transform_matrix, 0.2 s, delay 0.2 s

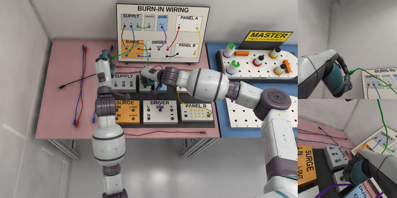R 786 -36 77, 6 4 -100, 89 45 7, 0, tips 20 51 153, 33 63 155, 9 62 153. L 844 139 304, 83 -37 -42, -52 -26 -81, 0, tips 26 -44 134, 29 -68 135, 9 -55 78. Base. Camera 216 198 1201, 38 -18 -91, -28 -96 7
right matrix: -0.448 0.892 0.057 0.786 0.894 0.447 0.037 -0.036 0.007 0.067 -0.998 0.077; gripper: 0.000; thumb: 0.020 0.051 0.153; index: 0.033 0.063 0.155; middle: 0.009 0.062 0.153
left matrix: -0.192 -0.524 0.830 0.844 -0.889 -0.264 -0.373 0.139 0.415 -0.810 -0.416 0.304; gripper: 0.000; thumb: 0.026 -0.044 0.134; index: 0.029 -0.068 0.135; middle: 0.009 -0.055 0.078
base: 0.000 0.000 0.000

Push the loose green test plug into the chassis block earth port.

right matrix: -0.447 0.892 0.058 0.788 0.894 0.446 0.036 -0.037 0.007 0.068 -0.998 0.073; thumb: 0.023 0.066 0.147; index: 0.031 0.054 0.151; middle: 0.008 0.056 0.150
left matrix: -0.192 -0.525 0.829 0.845 -0.890 -0.264 -0.373 0.139 0.415 -0.809 -0.416 0.303; thumb: 0.027 -0.055 0.129; index: 0.030 -0.057 0.128
